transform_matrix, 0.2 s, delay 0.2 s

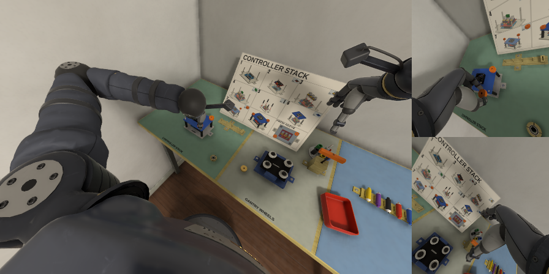R 524 -158 1093, 0 0 -100, 100 0 0, 96, tips 15 -12 123, 21 106 124, 4 106 125, -13 107 122, -28 104 102. L 450 229 934, -1 0 -100, -88 -48 1, 8, tips 15 -32 125, 15 -65 126, 6 -44 64, -10 -42 58, -22 -41 53. Head 27 53. Camera 116 33 1362, 53 27 -80, 45 -89 0
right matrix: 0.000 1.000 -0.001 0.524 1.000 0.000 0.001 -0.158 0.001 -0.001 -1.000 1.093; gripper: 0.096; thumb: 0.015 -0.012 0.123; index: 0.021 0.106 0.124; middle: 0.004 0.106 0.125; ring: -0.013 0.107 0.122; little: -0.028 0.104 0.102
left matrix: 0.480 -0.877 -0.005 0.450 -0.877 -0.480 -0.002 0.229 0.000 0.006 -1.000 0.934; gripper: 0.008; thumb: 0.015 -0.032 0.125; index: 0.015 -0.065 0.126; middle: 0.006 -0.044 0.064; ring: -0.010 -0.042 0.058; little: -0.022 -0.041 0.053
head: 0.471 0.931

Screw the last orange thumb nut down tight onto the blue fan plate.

right matrix: 0.000 1.000 0.000 0.524 1.000 0.000 0.000 -0.158 0.000 0.000 -1.000 1.093
left matrix: 0.481 -0.877 -0.003 0.477 -0.877 -0.481 -0.003 0.305 0.001 0.005 -1.000 0.927; gripper: 0.000; thumb: 0.015 -0.040 0.122; index: 0.016 -0.057 0.123; ring: -0.010 -0.041 0.058; little: -0.021 -0.041 0.053
